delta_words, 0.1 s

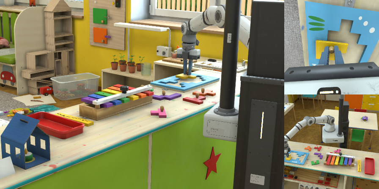R 240 519 2365, 0 100 -1, 89 0 -46, 13. Base. Camera 562, 0 26 97, 100 -2 0

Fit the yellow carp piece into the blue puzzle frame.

R down 6 tipaway 0 close 13
